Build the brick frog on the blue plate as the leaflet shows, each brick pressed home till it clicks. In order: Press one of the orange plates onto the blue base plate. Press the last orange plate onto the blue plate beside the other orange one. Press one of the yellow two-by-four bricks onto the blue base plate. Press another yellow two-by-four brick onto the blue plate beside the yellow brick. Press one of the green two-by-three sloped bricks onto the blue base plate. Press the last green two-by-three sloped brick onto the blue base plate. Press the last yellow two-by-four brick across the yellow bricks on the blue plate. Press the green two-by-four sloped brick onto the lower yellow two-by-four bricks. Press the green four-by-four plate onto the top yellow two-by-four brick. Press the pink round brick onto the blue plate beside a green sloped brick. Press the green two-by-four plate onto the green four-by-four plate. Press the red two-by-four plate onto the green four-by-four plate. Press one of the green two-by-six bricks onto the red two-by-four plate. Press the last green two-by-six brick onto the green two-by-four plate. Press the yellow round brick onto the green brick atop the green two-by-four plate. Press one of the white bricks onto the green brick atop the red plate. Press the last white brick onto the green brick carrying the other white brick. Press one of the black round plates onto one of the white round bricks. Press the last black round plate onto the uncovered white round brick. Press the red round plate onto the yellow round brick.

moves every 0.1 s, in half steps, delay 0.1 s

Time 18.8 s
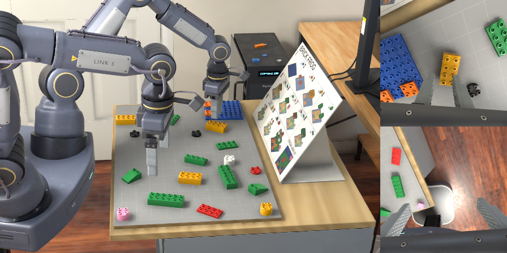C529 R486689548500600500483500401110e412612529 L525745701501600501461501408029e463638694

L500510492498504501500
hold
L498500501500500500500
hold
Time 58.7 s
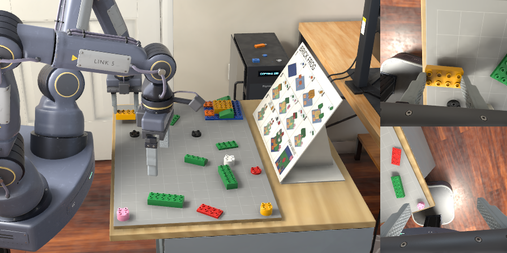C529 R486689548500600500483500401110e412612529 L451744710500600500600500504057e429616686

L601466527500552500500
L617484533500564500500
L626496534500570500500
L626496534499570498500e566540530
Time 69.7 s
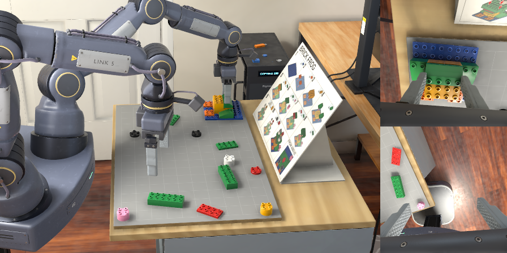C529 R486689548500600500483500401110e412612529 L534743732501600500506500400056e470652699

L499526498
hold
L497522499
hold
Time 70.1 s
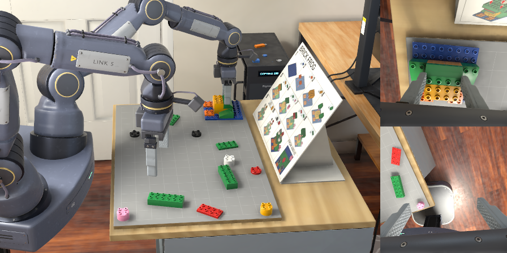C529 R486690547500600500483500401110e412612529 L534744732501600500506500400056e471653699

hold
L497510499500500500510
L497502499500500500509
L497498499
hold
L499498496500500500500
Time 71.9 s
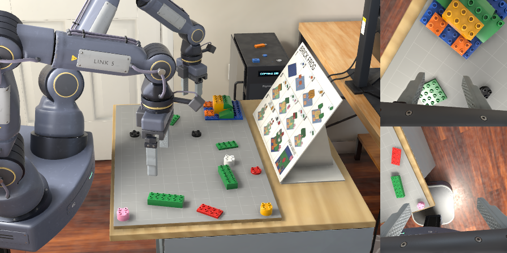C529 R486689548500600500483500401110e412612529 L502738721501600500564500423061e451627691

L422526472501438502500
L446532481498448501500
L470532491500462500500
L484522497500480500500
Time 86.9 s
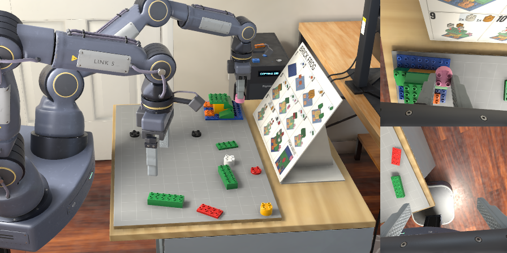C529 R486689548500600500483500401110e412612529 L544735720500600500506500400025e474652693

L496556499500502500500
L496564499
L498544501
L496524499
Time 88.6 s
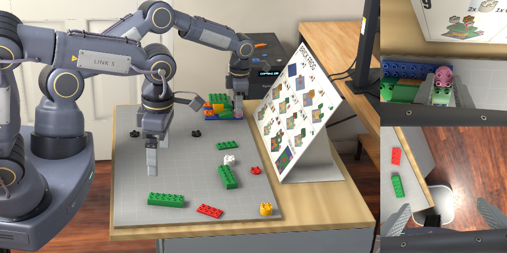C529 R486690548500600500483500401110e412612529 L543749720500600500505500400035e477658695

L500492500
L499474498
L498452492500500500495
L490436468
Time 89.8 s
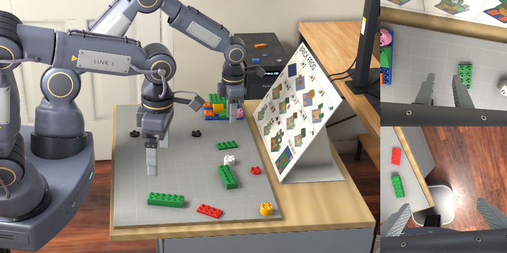C529 R486689547500600500483500401110e412612529 L535740684500600500519500402029e470636680

L488534454498488501500
L493524479500492500500
L498510492
L497504499
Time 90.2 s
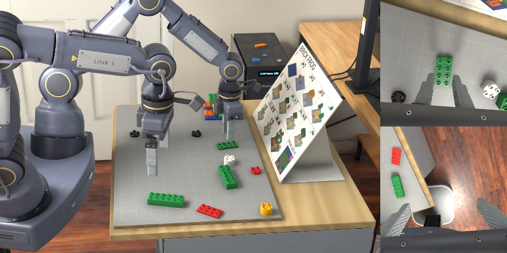C529 R486690548500600500483500401110e412612529 L533746673500600500528500404029e473637674

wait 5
L498498501
hold
hold
L498510501
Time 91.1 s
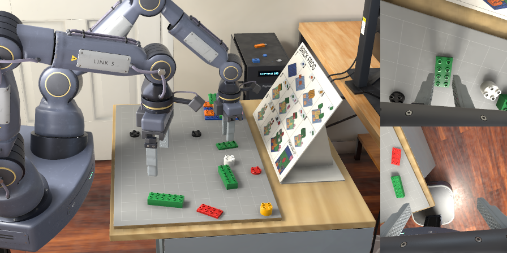C529 R486689547500600500483500401110e412612529 L533747673500600500529500404029e473637674

L496522501
L494526502
L496522501e509516510
L498518501e509514508
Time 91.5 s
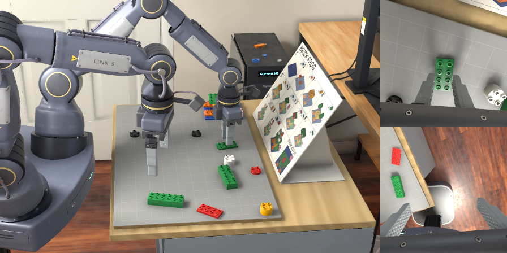C529 R486690547500600500483500401110e412612529 L532751673500600500529500404029e474639674

L498514501500500500471
L497506499
hold
hold
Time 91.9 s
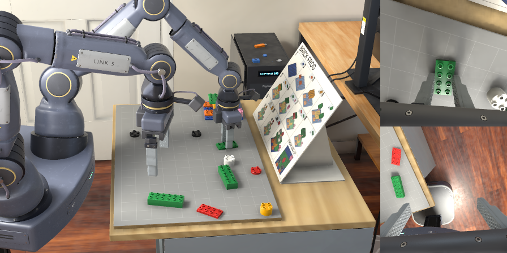C529 R486689547500600500483500401110e412612529 L532754673500600500528500404026e475641675

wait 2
L500496500
L498478501
L499454504500496500500
L498434528500482500500
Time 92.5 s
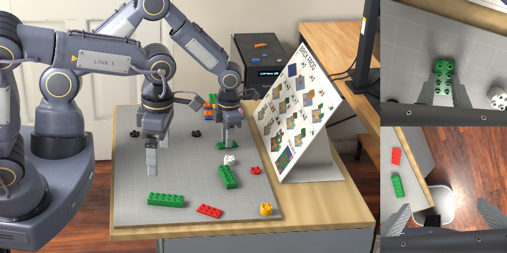C529 R486690548500600500483500401110e412612529 L532752673500600500528500404025e475640675

L497428558500466500500
L496440587500448500500
L497456604500436500500
L497468618500428500500
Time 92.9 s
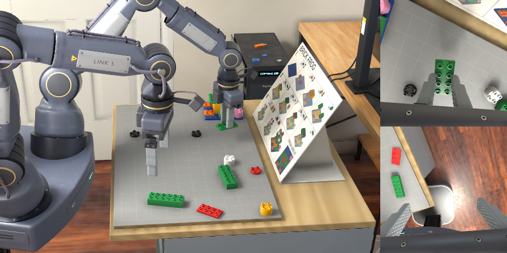C529 R486689547500600500483500401110e412612529 L532739683500600500549500413025e469634678

L495478619500428500500
L496488621500428500500
L495494619500430500500
L496498614502428499500
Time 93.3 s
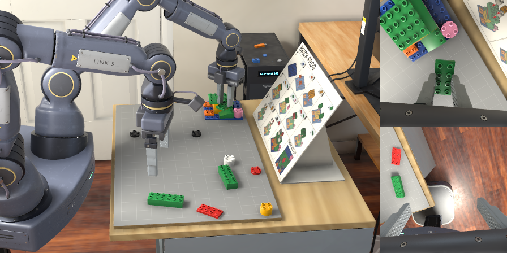C529 R486689548500600500483500401110e412612529 L531735708500600500586500448025e468637684

L495500600502432499500
L496510575502442499500
L497518551499456498500
L498516521499476498500
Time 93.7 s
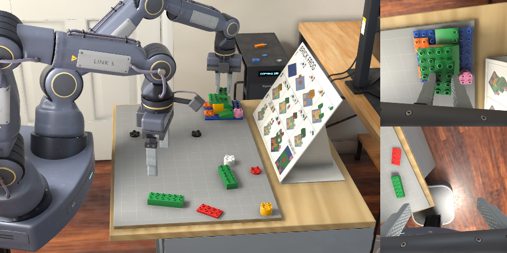C529 R486689548500600500483500401110e412612529 L531735729499600500600501495025e471644690

L498510507
hold
hold
hold
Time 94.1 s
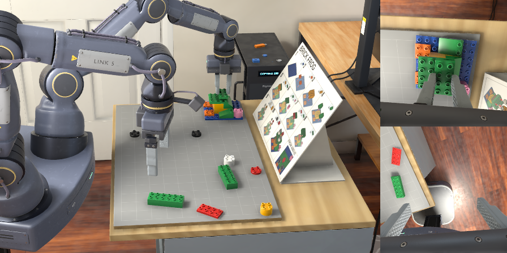C529 R486689548500600500483500401110e412612529 L531738732500600499600500505025e472647691

hold
hold
L499498496
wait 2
L497496499
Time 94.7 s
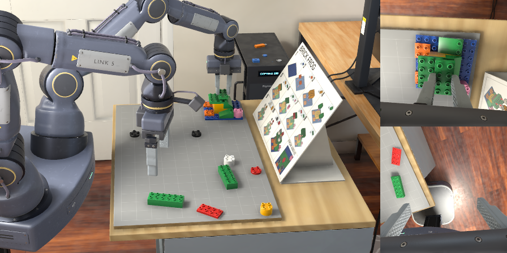C529 R486689548500600500483500401110e412612529 L531738732500600499600500505025e472647691

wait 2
L499502498
L499506498
L499508498
L497506499
L497512499
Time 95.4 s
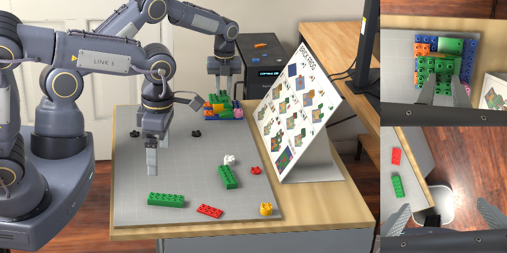C529 R486689548500600500483500401110e412612529 L531739732500600499600500505025e473647691

L497516499
L497522499
L497526499
L497526499
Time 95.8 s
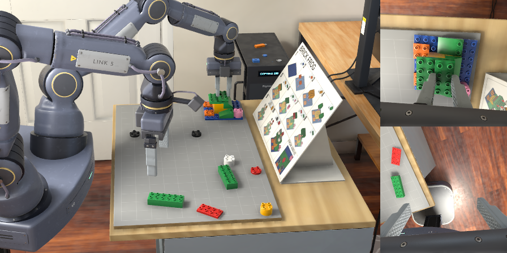C529 R486689547500600500483500401110e412612529 L531740732501600500600499505025e473648691

L497526499
hold
hold
L497510499500500500510
L497500499500500500509
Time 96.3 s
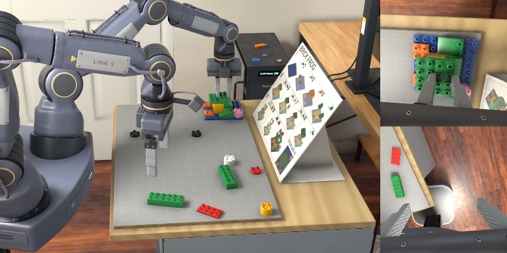C529 R486690547500600500483500401110e412612529 L531741732501600500600499505025e473648692

hold
L497498499
hold
L497496497
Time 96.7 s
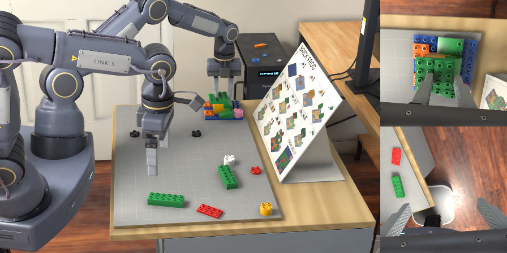C529 R486689548500600500483500401110e412612529 L531741732501600500600499505034e473648691

L497480490
L497464476503500501527
L493462444503504501500
L490474407500508500500
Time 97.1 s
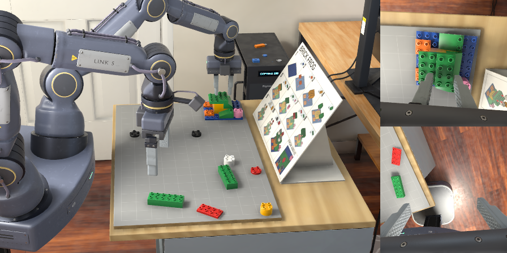C529 R486689548500600500483500401110e412612529 L531737728500600501600500505034e472645690

L487486385500512500500
L485496379500512500500
L486500374500514500500
L485502377498514501500
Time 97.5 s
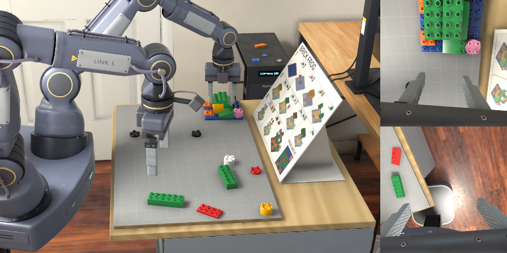C529 R486689548500600500483500401110e412612529 L529735705500600501600500497061e468634680

L487502376498514501500
L486504374500514500500
L487506376500514500500e496484459
L486508374500514500500
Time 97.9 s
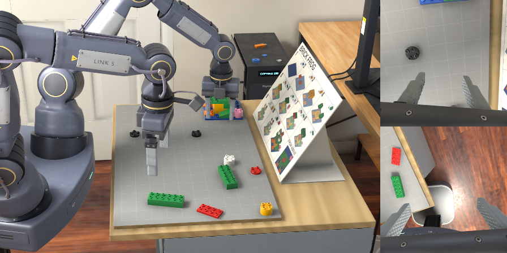C529 R486689548500600500483500401110e412612529 L526736679500600501599500486061e465628671

L487508376500514500500
L485508379500514500500
L485508377498514501500
L486508374498514501500
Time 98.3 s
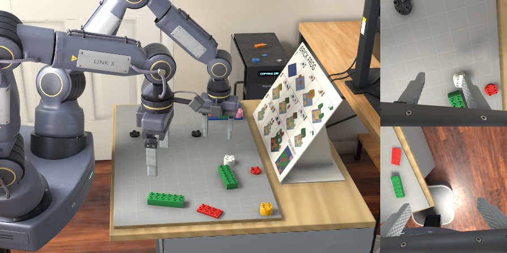C529 R486690547500600500483500401110e412612529 L523738654500600501597500476061e465626661

L487506376500514500500
L484508375500514500500
L486508374500514500500
L487508378500514500500
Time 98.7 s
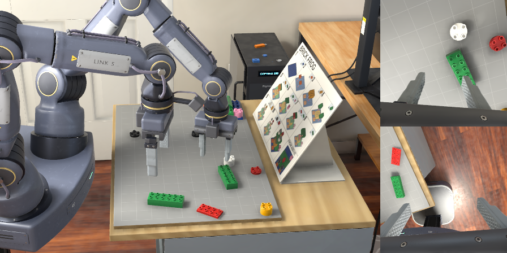C529 R486690547500600500483500401110e412612529 L521740628500600501594500467061e467627648

L487508378498514501500
L485508379498514501500
L487510383499514498500
L489512397499514498500e508528445
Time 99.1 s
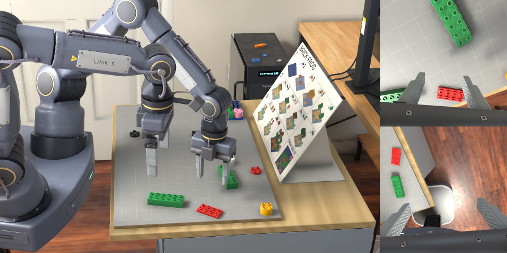C529 R486690547500600500483500401110e412612529 L519742602500600501590501457061e468630634

L491518425500512500500
L494524454498510501500
L495520478
L498510494
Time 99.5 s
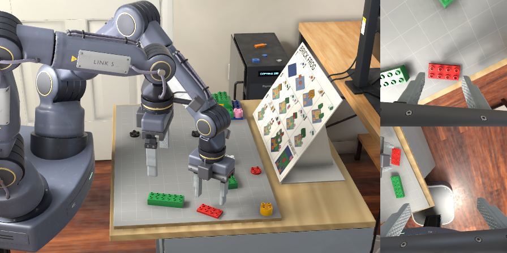C529 R486690547500600500483500401110e412612529 L517746588500600501587500450061e469636624

hold
L499500503
hold
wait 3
L499498503
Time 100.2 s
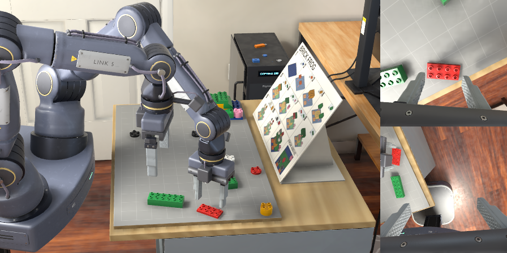C529 R486690547500600500483500401110e412612529 L517747588500600500587500450061e470637624

L499500504
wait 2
L498498501
hold
L498504501
L496516499500498500500
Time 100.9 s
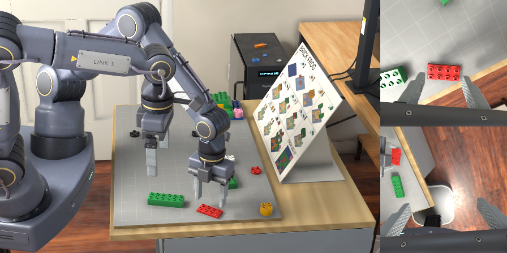C529 R486690547500600500483500401110e412612529 L517747588500600500587500450061e470637624

L496524499
L498524501
L498520501
L498516501
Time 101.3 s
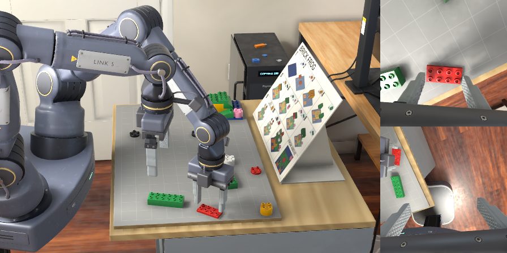C529 R486690547500600500483500401110e412612529 L517751588500600500587500451061e471639623

L498510501499500498460
L499506503499500498460
L499502503500500500460
hold
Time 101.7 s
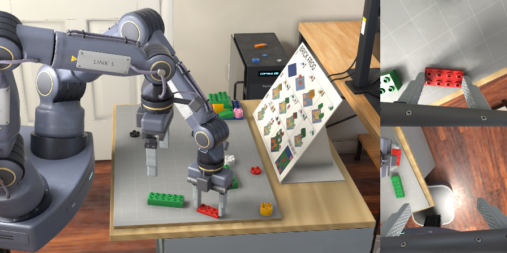C529 R486690547500600500483500401110e412612529 L517754588501600500587499451061e472640622

hold
L498500501500500500490
L498488501500500500490
L499466503500500500490
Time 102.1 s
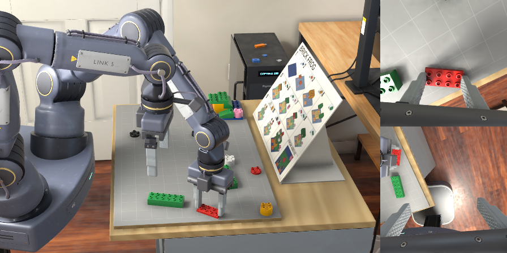C529 R486690547500600500483500401110e412612529 L517754588500600500587500451057e472640622

L500446521500502500500
L500438552500508500500
L502448587500516500500
L504468614500522500500
